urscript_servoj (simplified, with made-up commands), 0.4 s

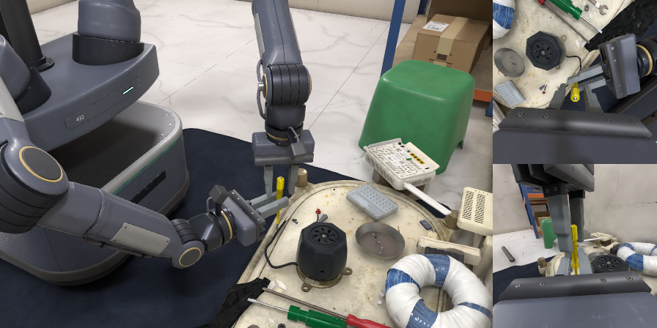R joints 31 106 26 71 80 48 -3, 537 55 223, 50 87 0, 87 -50 0, 13. L joints 15 84 45 74 99 -66 -1, 537 56 255, 0 0 -100, -83 -55 0, 35. Torso joints 39. Camera 784 -571 790, -37 72 -58, 89 46 0
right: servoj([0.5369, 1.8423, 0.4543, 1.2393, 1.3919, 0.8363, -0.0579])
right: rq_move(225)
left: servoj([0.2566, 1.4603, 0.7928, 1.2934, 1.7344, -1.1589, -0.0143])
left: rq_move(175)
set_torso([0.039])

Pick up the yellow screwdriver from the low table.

right: servoj([0.5362, 1.8427, 0.4547, 1.2382, 1.3918, 0.8364, -0.0573])
right: rq_move(254)
left: servoj([0.2547, 1.4733, 0.7877, 1.2822, 1.7279, -1.1553, -0.0762])
left: rq_move(255)
